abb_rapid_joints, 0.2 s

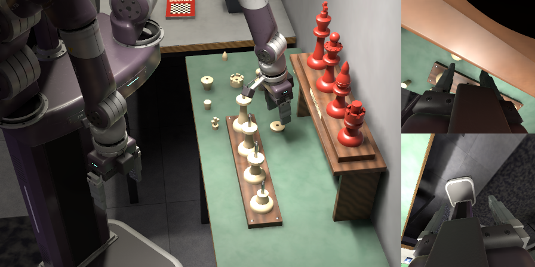R joints -8 18 18 133 0 11 8, 315 -152 202, 0 0 -100, 0 -100 0, 94. L joints 29 17 68 75 -24 13 59, 373 385 96, 8 15 -99, 90 -43 1, 60. Torso joints 803. Base. Camera 1049 -726 1163, -49 57 -66, 77 64 -2
T_ROB_R: MoveAbsJ [-8.2,18.2,17.9,133.0,0.3,11.0,7.8], vmax, fine, tool0;
T_ROB_R: g_MoveTo 94.0;
T_ROB_L: MoveAbsJ [28.8,17.0,67.7,74.7,-23.9,13.4,58.6], vmax, fine, tool0;
T_ROB_L: g_MoveTo 60.4;
Set_torso [802.9];
Set_base [0.0,0.0,0.0];

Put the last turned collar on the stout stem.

T_ROB_R: MoveAbsJ [-8.2,18.3,17.9,132.9,0.1,11.0,8.1], vmax, fine, tool0;
T_ROB_L: MoveAbsJ [33.9,20.0,71.4,70.0,-28.8,11.3,61.0], vmax, fine, tool0;
Set_base [0.1,0.0,0.0];
